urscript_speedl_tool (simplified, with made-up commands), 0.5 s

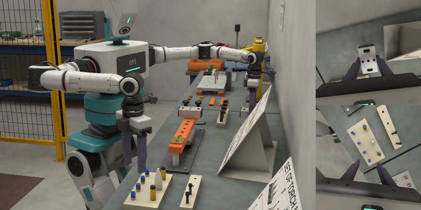R -80 512 1088, 0 100 0, 61 0 -79, 67. L 441 544 1727, 0 100 0, -31 0 -95, 58. Base. Camera 649, 0 28 96, 100 1 0

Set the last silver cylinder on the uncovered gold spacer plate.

right: speedl(in_tool([0.000, 0.000, 0.000, 0.00, 0.00, 0.00]), a=5)
right: rq_move(122)
left: speedl(in_tool([-0.061, 0.067, -0.204, 0.00, 0.00, -0.02]), a=5)
left: rq_move(160)
set_base([0.000, 0.000, 0.000])
